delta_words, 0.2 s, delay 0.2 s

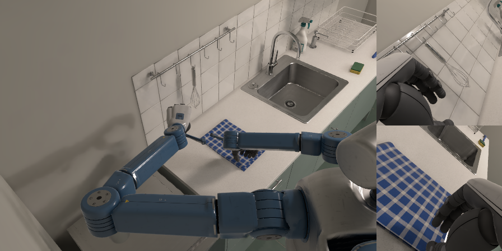R 194 1357 1082, 0 100 0, 65 0 76, 29, tips 21 41 176, 30 91 178, 6 91 178, -17 92 173, -39 95 155. L -86 1101 1089, -7 86 51, -13 50 -86, 45, tips 22 -33 176, 30 -100 178, 6 -100 178, -18 -100 173, -39 -103 155. Camera 1425, -4 72 70, 100 6 0

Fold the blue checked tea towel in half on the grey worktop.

R right 6 down 32 away 7 tipaway 0 open 1t500500500i500500500m500500500r500501500l500500500 L right 0 close 1t500500500i500501500m500501500r500501500l500500500
